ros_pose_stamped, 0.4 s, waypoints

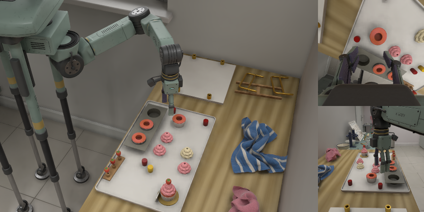R 667 -103 914, 0 0 -100, 29 -96 0, 67. Camera 783 -1217 1940, -10 73 -68, 99 14 0
pose: {position: {x: 0.6668, y: -0.1027, z: 0.9138}, orientation: {x: 0.989, y: 0.149, z: 0.002, w: 0.001}}
gripper: {position: 0.0674}

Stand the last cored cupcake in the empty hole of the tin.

pose: {position: {x: 0.7092, y: -0.1136, z: 0.8882}, orientation: {x: 0.988, y: 0.153, z: 0.001, w: 0.001}}
